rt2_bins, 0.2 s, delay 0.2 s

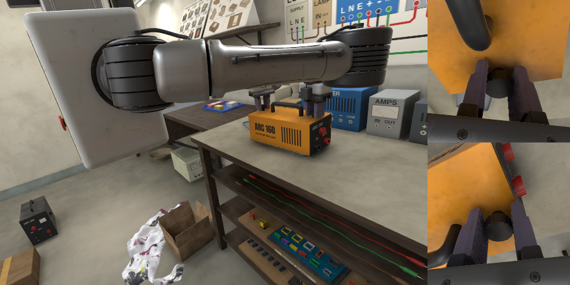R 610 -156 146, 0 0 -100, -18 -98 0, 28. L 599 80 147, 0 0 -100, -94 34 0, 25. Base. Camera -73 -613 395, 47 80 -37, 82 -55 -16

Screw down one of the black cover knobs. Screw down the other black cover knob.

0 128 128 128 128 128 108 255 128 128 128 128 128 107 255 128 128 128
